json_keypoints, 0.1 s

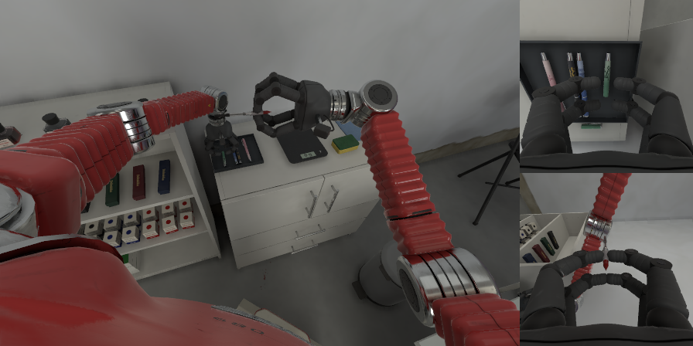R 415 230 1224, -50 87 0, 1 0 100, 2, tips 18 -9 130, 18 9 131, -18 6 129, -18 -6 129. L 582 465 843, 0 0 -100, -67 74 0, 16, tips 19 17 131, 18 -15 130, -18 -15 130, -18 15 131. Camera 83 36 1490, 56 30 -77, 47 -88 0
{"right": {"points": [475.5, 126.1, 1223.8, 415.4, 229.9, 1213.2, 415.5, 229.9, 1235.3], "thumb": [18.4, -9.5, 130.5], "index": [18.4, 8.5, 130.8], "middle": [-18.4, 5.9, 128.9], "ring": [-18.4, -5.9, 129.0]}, "left": {"points": [581.9, 465.1, 962.6, 569.5, 478.2, 842.6, 593.6, 451.5, 842.6], "thumb": [18.5, 16.7, 130.6], "index": [18.4, -15.3, 130.5], "middle": [-18.4, -15.2, 130.3], "ring": [-18.4, 15.1, 130.5]}}

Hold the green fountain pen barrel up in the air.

{"right": {"points": [475.4, 126.1, 1223.9, 415.2, 230.0, 1214.3, 415.4, 230.0, 1234.3], "thumb": [18.4, -1.7, 125.8], "index": [18.4, -4.2, 123.1], "middle": [-18.4, -3.6, 122.7], "ring": [-18.4, 3.6, 122.9]}, "left": {"points": [577.5, 462.4, 960.0, 566.2, 476.2, 840.0, 589.9, 449.0, 840.0], "thumb": [18.5, 16.2, 130.8], "index": [18.4, -15.4, 130.7], "middle": [-18.4, -15.3, 130.5], "ring": [-18.4, 15.2, 130.7]}}
